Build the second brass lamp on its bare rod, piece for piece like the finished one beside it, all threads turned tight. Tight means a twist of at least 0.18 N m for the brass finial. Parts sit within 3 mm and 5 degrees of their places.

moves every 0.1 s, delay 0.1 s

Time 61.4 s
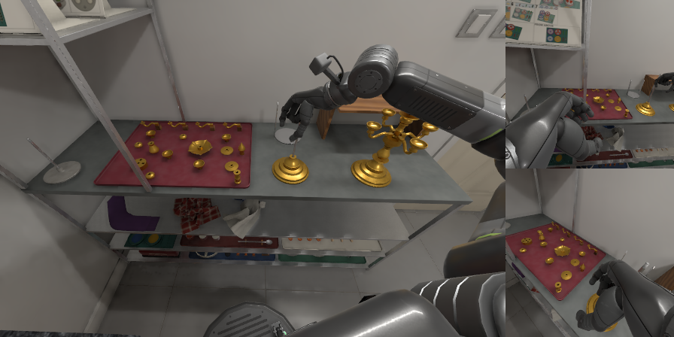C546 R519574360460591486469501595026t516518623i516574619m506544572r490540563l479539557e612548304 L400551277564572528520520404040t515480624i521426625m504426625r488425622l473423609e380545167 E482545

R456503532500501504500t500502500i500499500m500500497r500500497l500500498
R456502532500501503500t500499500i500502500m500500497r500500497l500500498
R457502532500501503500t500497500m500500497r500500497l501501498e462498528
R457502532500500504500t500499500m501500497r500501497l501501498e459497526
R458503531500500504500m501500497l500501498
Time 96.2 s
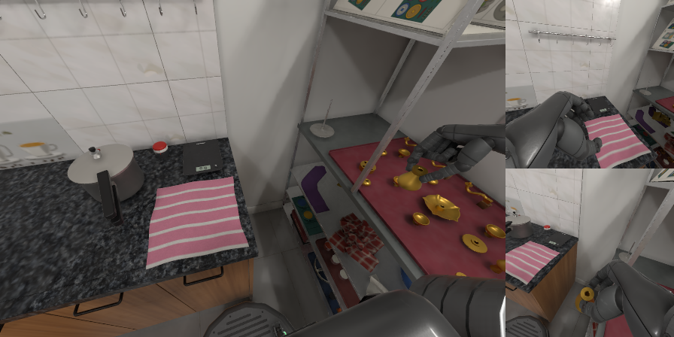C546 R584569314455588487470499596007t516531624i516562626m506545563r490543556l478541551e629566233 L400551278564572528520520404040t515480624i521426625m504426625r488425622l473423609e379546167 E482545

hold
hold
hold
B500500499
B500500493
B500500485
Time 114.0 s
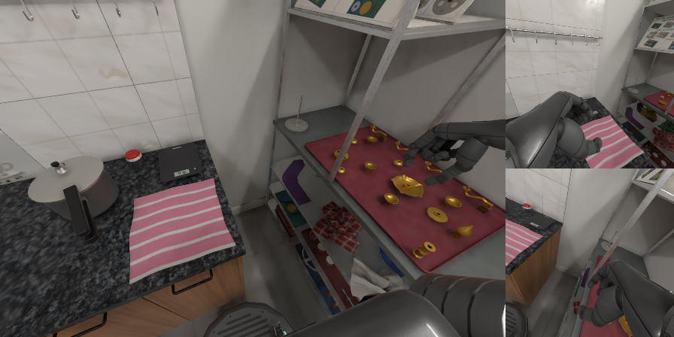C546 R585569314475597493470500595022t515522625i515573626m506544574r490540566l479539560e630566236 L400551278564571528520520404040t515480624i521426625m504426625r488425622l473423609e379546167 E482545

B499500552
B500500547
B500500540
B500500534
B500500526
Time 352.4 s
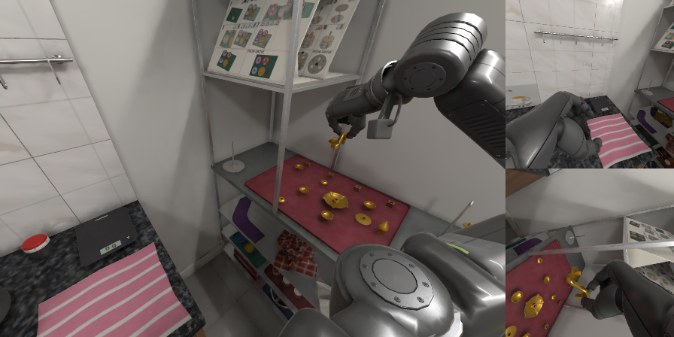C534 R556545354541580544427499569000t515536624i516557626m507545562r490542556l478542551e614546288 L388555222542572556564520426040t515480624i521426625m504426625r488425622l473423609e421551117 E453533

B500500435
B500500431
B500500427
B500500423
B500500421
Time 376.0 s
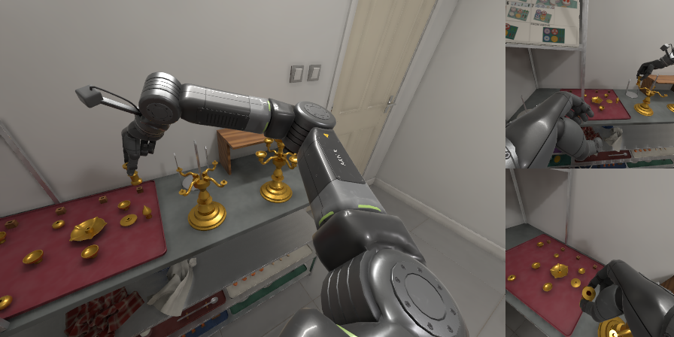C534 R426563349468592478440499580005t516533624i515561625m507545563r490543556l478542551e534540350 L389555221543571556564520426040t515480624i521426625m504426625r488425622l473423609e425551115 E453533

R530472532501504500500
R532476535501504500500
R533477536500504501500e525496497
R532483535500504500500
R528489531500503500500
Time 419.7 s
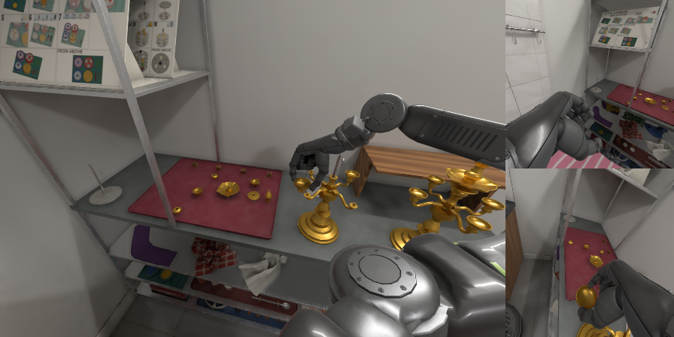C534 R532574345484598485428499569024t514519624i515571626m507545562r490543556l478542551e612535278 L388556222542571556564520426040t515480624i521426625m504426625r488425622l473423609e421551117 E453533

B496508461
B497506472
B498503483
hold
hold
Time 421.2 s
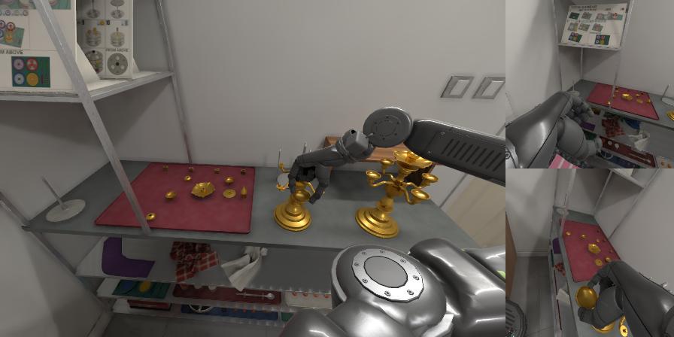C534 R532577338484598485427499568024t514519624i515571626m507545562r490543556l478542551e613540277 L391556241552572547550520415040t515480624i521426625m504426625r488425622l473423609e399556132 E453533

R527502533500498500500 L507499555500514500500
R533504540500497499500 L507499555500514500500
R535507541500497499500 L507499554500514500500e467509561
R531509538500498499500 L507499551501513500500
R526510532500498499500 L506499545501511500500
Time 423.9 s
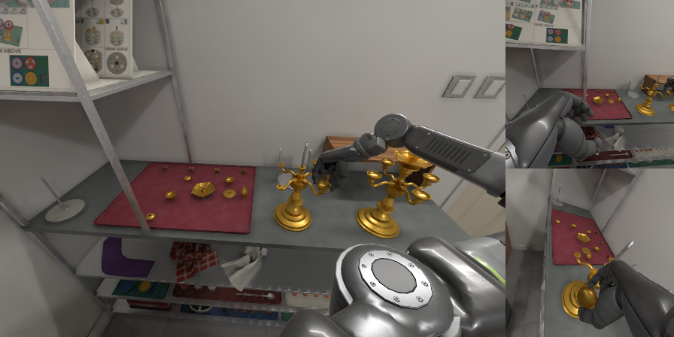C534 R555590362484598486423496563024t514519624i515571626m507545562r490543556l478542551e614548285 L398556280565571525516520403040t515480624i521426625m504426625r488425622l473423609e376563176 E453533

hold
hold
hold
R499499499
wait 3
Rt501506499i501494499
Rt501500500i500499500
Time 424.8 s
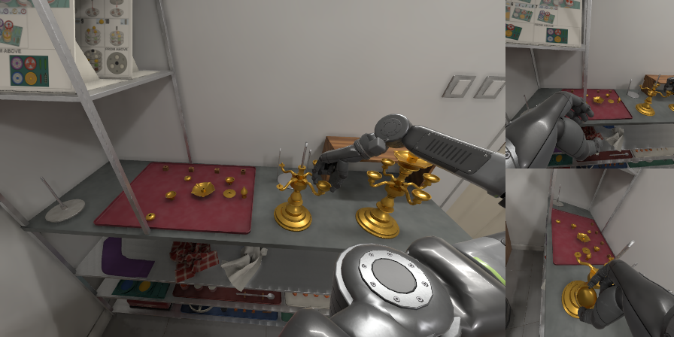C534 R555590361484598486423496563024t514519624i515571626m507545562r490543556l478542551e614548285 L398556280565571525516520403040t515480624i521426625m504426625r488425622l473423609e376563176 E453533

Rt500499500i500501500
Rt500499500i500502500
Rt500498500i500502500
Rt500497500i500502500
Rt500494500i500508500m500499504r500498503l500499503
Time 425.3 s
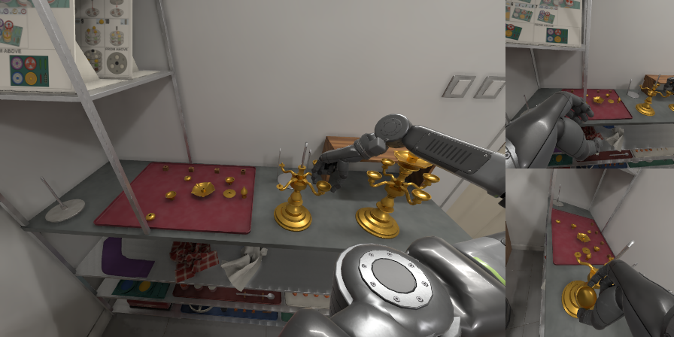C534 R555590361484598486423496563029t514516624i515574626m507545562r490543556l478542551e614548285 L398556280565571525516520403040t515480624i521426625m504426625r488425622l473423609e376563176 E453533

Rt500496500i500507500m500498507r500499503
Rt500499500m500499508r500498507l501498506
Rt501501500m500500507l500499504
Ri501500500r500500504l500500503
Rm499500503r500500502l500500502
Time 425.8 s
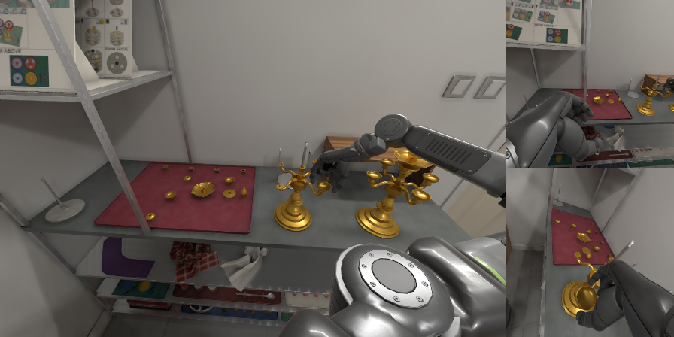C534 R555590361484598486423496563034t515513624i515581626m507544572r490541563l478540557e614548285 L398556280565571525516520403040t515480624i521426625m504426625r488425622l473423609e376563176 E453533

Rr500500502
Rm500500501
Rl501500501
R498495500r500499501
R498489500
R499481500l500499501
R499472500
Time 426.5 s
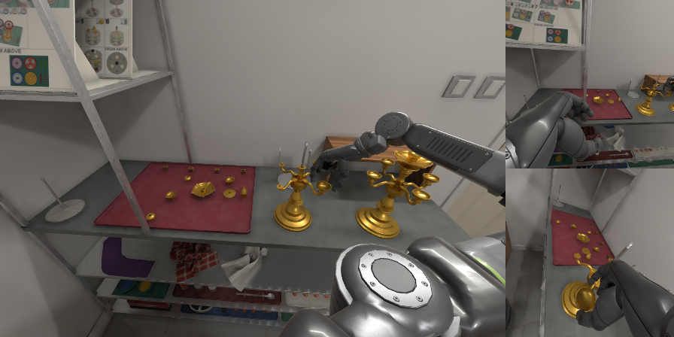C534 R555587361484598486423496563034t515513624i515581626m506544574r490540566l479540559e614548285 L398556280565571525516520403040t515480624i521426625m504426625r488425622l473423609e376563176 E453533

R498470499
R498476499
R494483497
R488488492499501501500
R478492484498502500500
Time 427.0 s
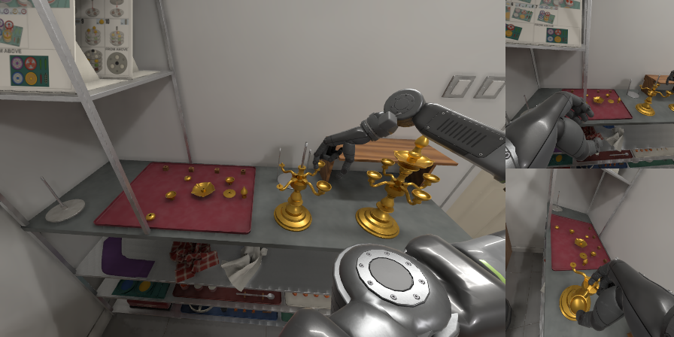C534 R554575360484598486423496563034t515513624i515581626m506544574r490540566l478539560e613545285 L398556280565571525516520403040t515480624i521426625m504426625r488425622l473423609e376563176 E453533

R468496475497503500500
R462499470497504500500
R462499470497504500500
R468499476497503500500
R478500483
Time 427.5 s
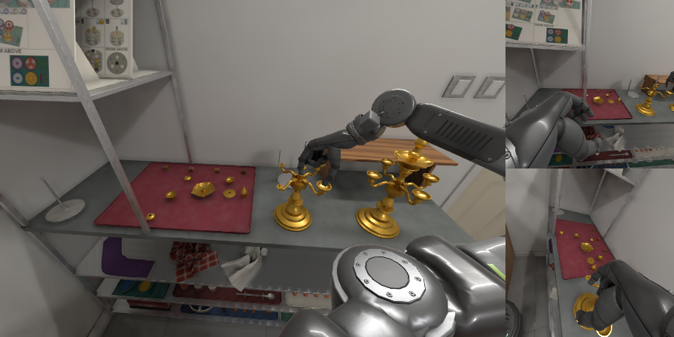C534 R537573347483597482427500568034t515513624i516581626m506544574r490540566l478539560e613540282 L398556280565571525516520403040t515480624i521426625m504426625r488425622l473423609e376563176 E453533

R487500491499501501500
hold
hold
hold
hold
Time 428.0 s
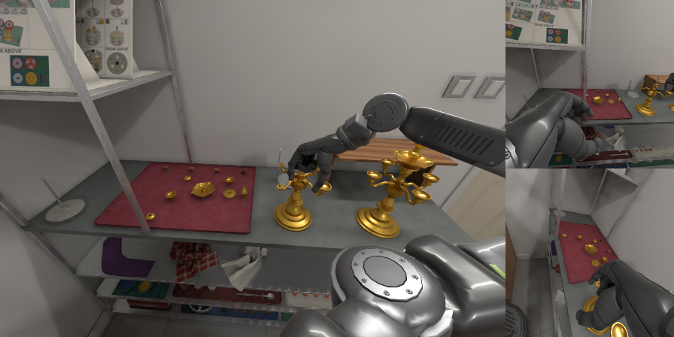C534 R533573344482597482428500569034t515513624i516581626m506544574r490540566l478539560e613539282 L398556280565571525516520403040t515480624i521426625m504426625r488425622l473423609e376563176 E453533

hold
Re502511504
Re503524510
Re502529513
Re501530514
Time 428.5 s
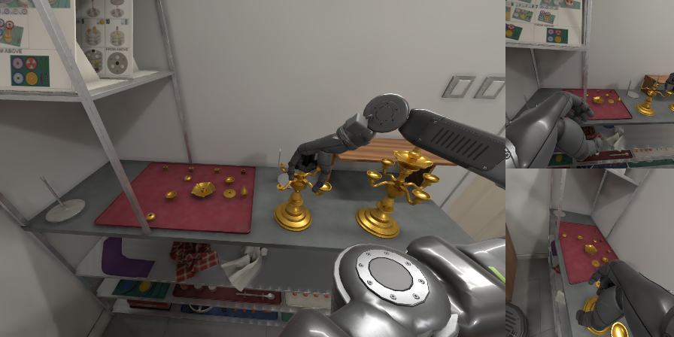C534 R533573344482597482428500569034t515513624i516581626m506544574r490540566l478539560e614547285 L398556280565571525516520403040t515480624i521426625m504426625r488425622l473423609e376563176 E453533

Re500528513
Re498527514
Re497526514
Re496525514
Re494525515 Le500500501
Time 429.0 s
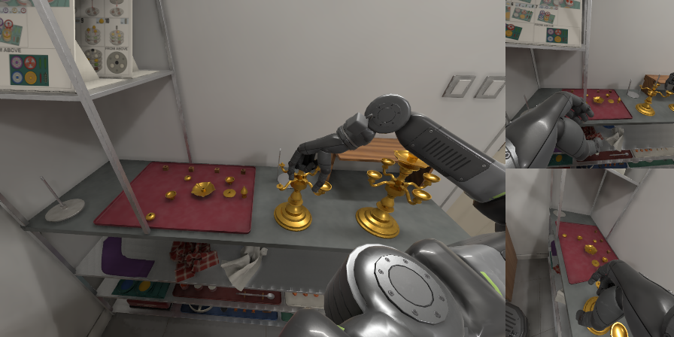C534 R533573344482597482428500569034t515513624i516581626m506544574r490540566l478539560e613562292 L398555280565571525516520403040t515480624i521426625m504426625r488425622l473423609e376563176 E453533

Re493524515
Re495516510
hold
hold
R498499500t500499500
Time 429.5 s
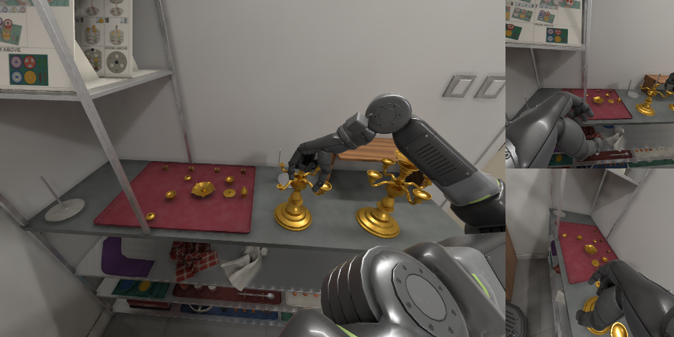C534 R533573344482597482428500569034t515513624i516581626m506544574r490540566l478539560e611568296 L398555280565571525516520403040t515480624i521426625m504426625r488425622l473423609e376563176 E453533

R493498504500501499500
R487498510500504499500
R477496520500507498500
R468495528500510498500e483485538
R463495536501512497500e477484546 L498500500
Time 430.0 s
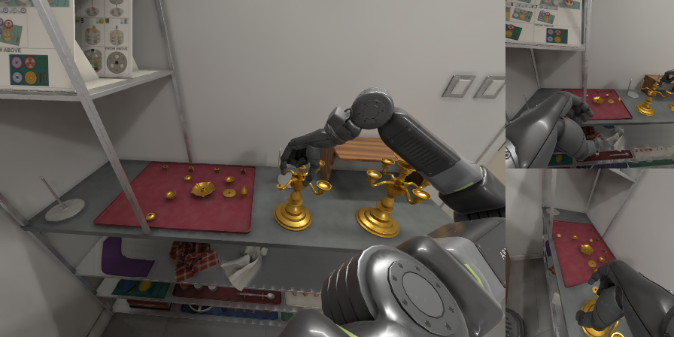C534 R524572352483597483434502575034t515513624i516581626m506544574r490540566l478539560e607563307 L398555280565571525516520403040t515480624i521426625m504426625r488425622l473423609e376563176 E453533

R464496540501513497500
R470497538501511497500
R477498533501510498500
R485498525502508499500
R490499520501506499500
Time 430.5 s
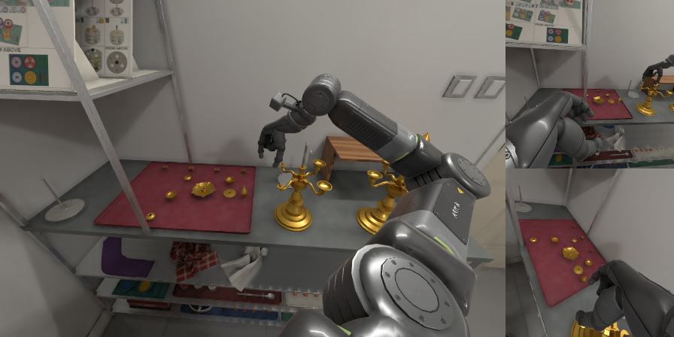C534 R511571370484598487450504586034t515513624i516581626m506544574r490540566l478539560e595557325 L398556280565571525516519403040t515480624i521426625m504426625r488425622l473423609e377563176 E453533

R491500527501507498500
R489503537501510498500
R489507546501512497500
R492510551501513497500
R492512554502514497500
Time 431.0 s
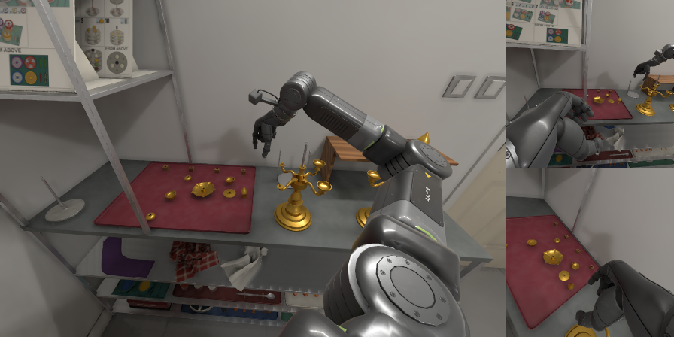C534 R506574391486599490466505594034t515513624i516581626m506544574r490540566l478539560e584556335 L398556280565571525516520403040t515480624i521426625m504426625r488425622l473423609e377563176 E453533

R490512553502514496500
R481510548502514496500e460495523 Le500499500
R470508543502515496500e452493523
R461504538502514497500e445493522
R456504534502514497500e437493520
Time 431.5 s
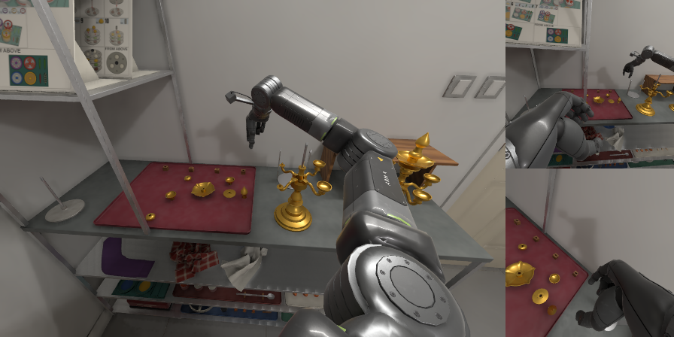C534 R494580416491599494492505600034t515513624i516581626m506544574r490540566l478539560e560554348 L398556280565571525516520403040t515480624i521426625m504426625r488425622l473423609e376563175 E453533

R456505531502514496500e434493514
R458510529502514496500
R466521522502515497500
R477533515502515497500
R488544508502514496500
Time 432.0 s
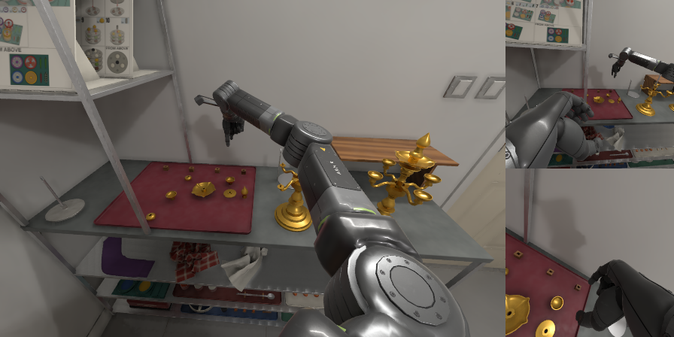C534 R476589430496600497518504598034t515513624i516581626m506544574r490540566l478539560e529553352 L398556280565571525516519403040t515480624i521426625m504426625r488425622l473423609e377563175 E453533

R496550503502513497500
R500549500502511498500
R500542499501508498500
R500530499
R500522499e497506498
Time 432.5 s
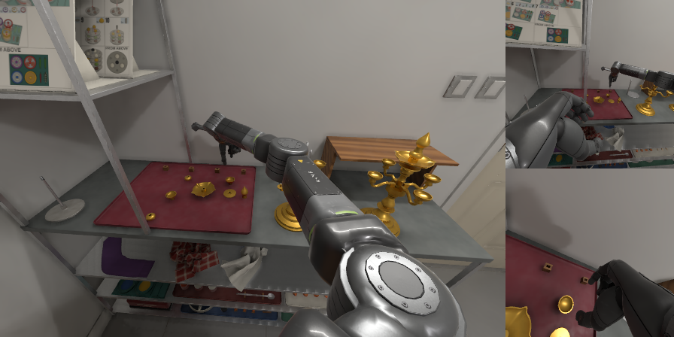C534 R474613431500600499534501594034t515513624i516581626m506544574r490540566l478539560e521563350 L398556280565571525516519403040t515480624i521426625m504426625r488425622l473423609e377563175 E453533

R501524499
R501529499
R501527498
R501518499
R500509499
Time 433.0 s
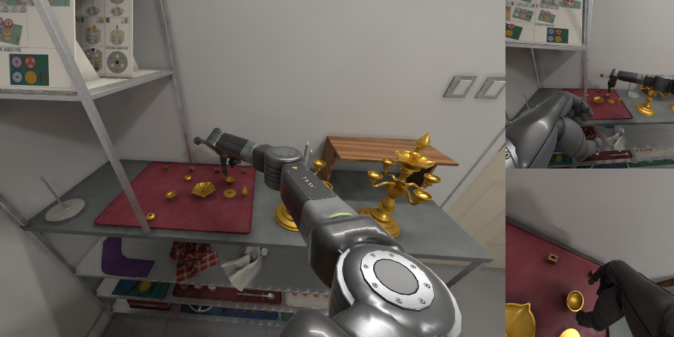C534 R474626431500600499534501594034t515513624i516581626m506544574r490540566l478539560e520568350 L398556280565571525516519403040t515480624i521426625m504426625r488425622l473423609e377563175 E453533

hold
hold
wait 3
R502498498
R503498498
hold
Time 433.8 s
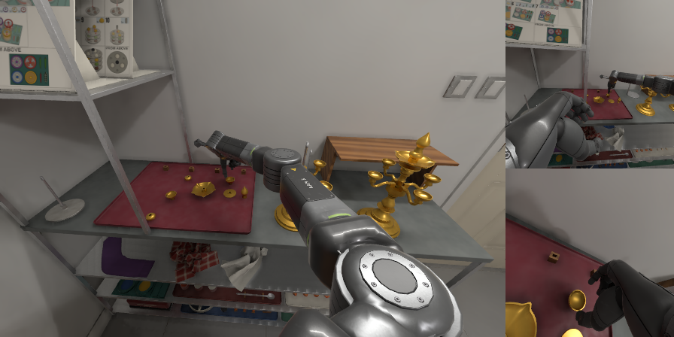C534 R475627431500600499534501594034t515513624i516581626m506544574r490540566l478539560e521569350 L398556280565571525516519403040t515480624i521426625m504426625r488425622l473423609e377563175 E453533

hold
hold
R500503499
R500509499501500500500
R501516498
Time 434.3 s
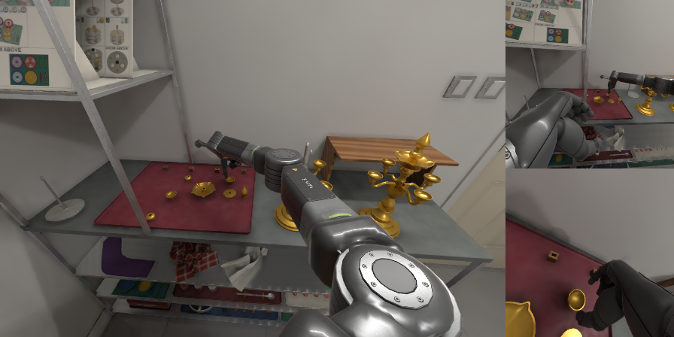C534 R475629431500600499534500594034t515513624i516581626m506544574r490540566l478539560e520570350 L398556280565571525516519403040t515480624i521426625m504426625r488425622l473423609e377563175 E453533

R501520498
R501520499
R500516500
R500508499
hold
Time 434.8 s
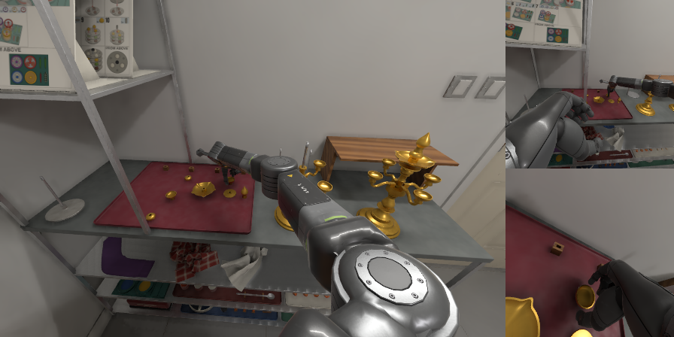C534 R475638431500600500534500594034t515513624i516581626m506544574r490540566l478539560e518574348 L398556280565571525516519403040t515480624i521426625m504426625r488425622l473423609e377563175 E453533

hold
Rt500503500i499498499
Rt500505500i499495499
Rt500505500i500495500
Rt500504500i500495500
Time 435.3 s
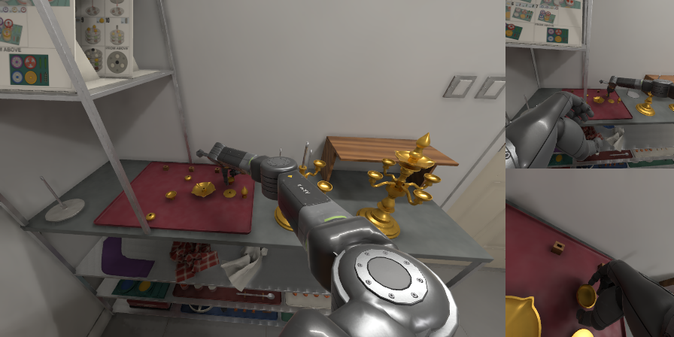C534 R475638431500600500534500594028t515517624i515576625m506544574r490540566l478539560e518574349 L398556280565571525516519403040t515480624i521426625m504426625r488425622l473423609e377563175 E453533

Rt500504500i500495500
Rt500504500i500498500
Rt500504500i500501500
Rt500502500i501496500
Rt500506499i501491499m500500498r500501498l501501498
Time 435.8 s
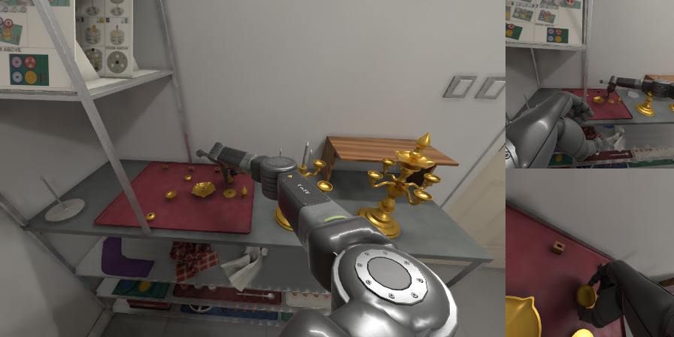C534 R475638431500600500534500594024t515520625i515575625m506544574r490540566l478539560e518574349 L398556280565571525516519403040t515480624i521426625m504426625r488425622l473423609e377563175 E453533

Rt501510498i502486498m500500497r500500497
Ri501488498m500500497r500500497l501501497
Rt501512498i501487498m500500497r500500497
Rm500500497r500500497l501500498
Rm500500497r500500497l500500498
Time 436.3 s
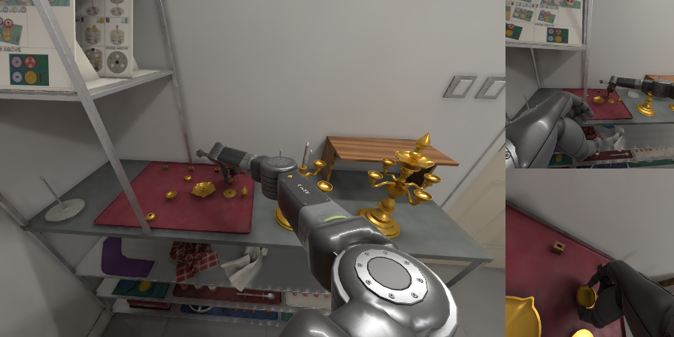C534 R475638431500600500534500594023t515520624i515572626m507544569r490540562l479540556e518574349 L398556280565571525516519403040t515480624i521426625m504426625r488425622l473423609e377563175 E453533

Rm500500497r500500497l500500498
R501498499
R501493499m500500497r500501497l500501498
R501486499
R500477499m500500497r500501498l500501498
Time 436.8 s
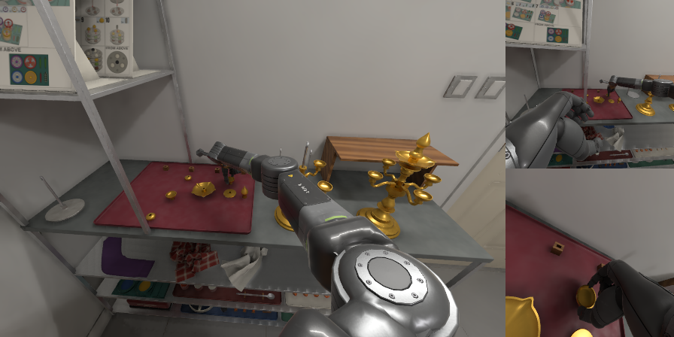C534 R475636431500600500534500594023t515520624i515572626m507544565r490541558l478541553e519573349 L398556280565571525516519403040t515480624i521426625m504426625r488425622l473423609e377563175 E453533

R501470499
R501460499500499500500
R501455499500498500500m500501499r500501499l500501499
R501459499500498500500e506480503
R500467499500498500500e502483502
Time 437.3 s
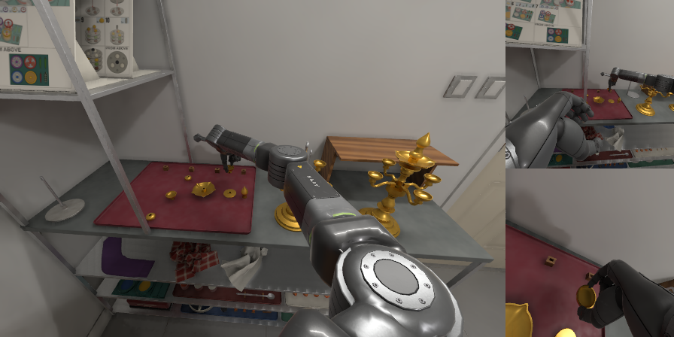C534 R475617431500600500532500595023t515520624i515572626m507545563r490542557l478542551e524565351 L398556280565571525516519403040t515480624i521426625m504426625r488425622l473423609e377563175 E453533

R500472499r499501499e501488500
R500472499500499500500e501487500
R501465499499498500500
R501454498500497500500
R504447496
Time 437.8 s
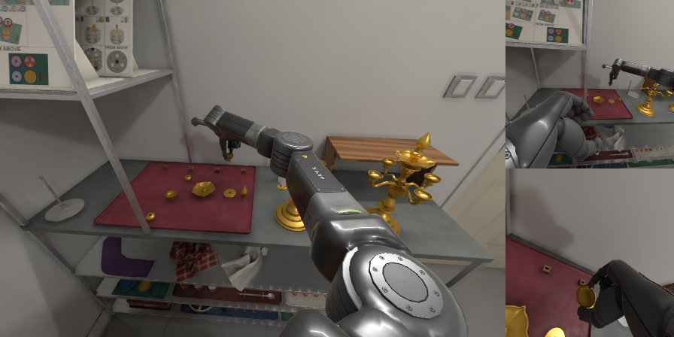C534 R475599431500600500529500596023t515520624i515572626m507545563r490542556l478542551e525556351 L398556280565571525516519403040t515480624i521426625m504426625r488425622l473423609e377563175 E453533

R509449493500498500500
R518457486500497500500
R528469479500497500500
R538480473499497500500
R543488469499497500500e557501494
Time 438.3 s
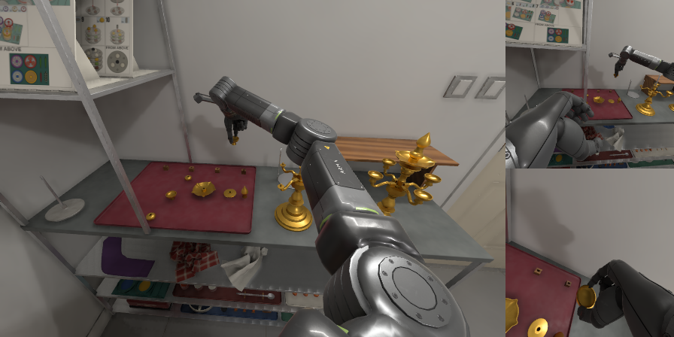C534 R486579423500600500524500597023t515520624i515572626m507545563r490542556l478542551e542551351 L398556280565571525516519403040t515480624i521426625m504426625r488425622l473423609e377563175 E453533

R544493467499497500500e556502491
R544494467499498500500e554504487
R541496471499498500500e546505486
R537497478499498500500e540505485
R528499485499498500500
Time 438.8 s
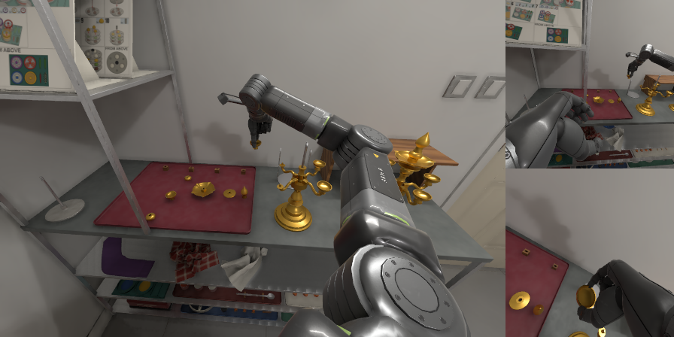C534 R508577408500600500520500598023t515520624i515572626m507545563r490542556l478542551e568553345 L398556280565571525516519403040t515480624i521426625m504426625r488425622l473423609e377563176 E453533

R522500490
R524503490500499500500
R532505488500498500500
R537508486
R536511486499498500500
